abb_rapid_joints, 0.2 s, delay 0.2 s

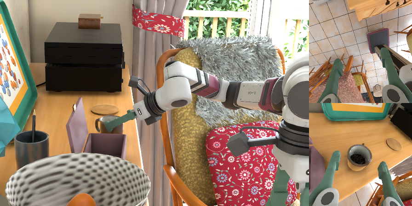R joints 17 70 119 -151 88 -120, 484 -439 70, 68 -49 -55, -58 -81 0, 100. L joints 13 133 120 -46 82 -155, 270 288 194, 0 0 -100, 0 -100 0, 100. Torso joints 672. Camera 525 850 565, -10 -94 -32, -100 9 4
T_ROB_R: MoveAbsJ [17.0,70.1,118.6,-151.1,87.5,-120.4], vmax, fine, tool0;
T_ROB_R: g_MoveTo 100.0;
T_ROB_L: MoveAbsJ [13.0,133.0,119.6,-45.8,81.7,-154.8], vmax, fine, tool0;
T_ROB_L: g_MoveTo 100.0;
Set_torso [671.8];

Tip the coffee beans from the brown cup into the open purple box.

T_ROB_R: MoveAbsJ [16.0,63.0,109.8,-157.6,79.7,-126.4], vmax, fine, tool0;
T_ROB_R: g_MoveTo 84.0;
T_ROB_L: MoveAbsJ [13.1,132.9,119.7,-45.9,81.8,-154.7], vmax, fine, tool0;
